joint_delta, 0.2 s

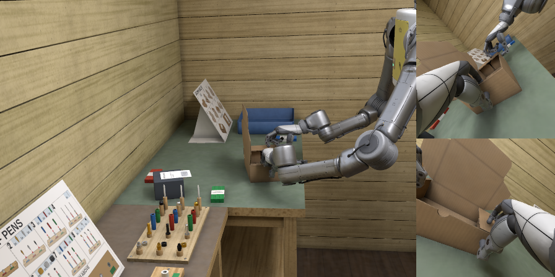R joints 2 28 -39 99 -36 -37 72, 580 -184 61, 47 9 -88, 88 3 47, 28, tips 15 21 122, 16 83 122, 7 47 80, -11 43 71. L joints 23 28 -43 69 -67 34 85, 593 40 43, 24 -42 -87, -27 84 -48, 0, tips 18 -42 120, 18 -67 124, 7 -49 68, -11 -47 61. Torso joints 914. Base. Camera 500 1900 720, 17 -95 -27, -99 -16 -5

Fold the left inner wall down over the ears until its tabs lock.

R509501493485519497496498t500500500i500495503m500500500r500500500 L502492499483503502492500t501484494i504518490m500500500r500500500 B500500500
